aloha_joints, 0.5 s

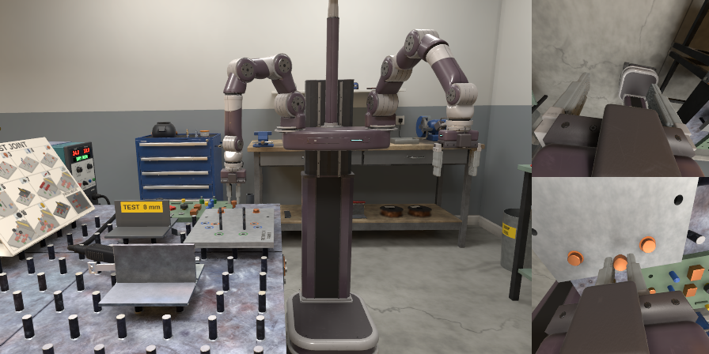R joints 56 23 63 92 -26 2 -29, 211 -416 117, -1 -2 -100, 0 -100 2, 23. L joints 12 38 16 82 0 44 -12, 510 283 279, 0 0 -100, 0 -100 0, 94. Torso joints 812. Base. Camera 1580 -249 481, -98 -3 -19, -3 100 -2
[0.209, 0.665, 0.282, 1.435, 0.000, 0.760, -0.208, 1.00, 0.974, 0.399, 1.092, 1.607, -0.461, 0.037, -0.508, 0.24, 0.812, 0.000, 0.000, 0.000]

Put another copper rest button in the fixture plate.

[0.209, 0.663, 0.282, 1.436, 0.001, 0.760, -0.210, 1.00, 0.567, 0.636, 0.750, 1.725, -0.213, 0.017, -0.349, 0.13, 0.812, 0.000, 0.000, 0.000]
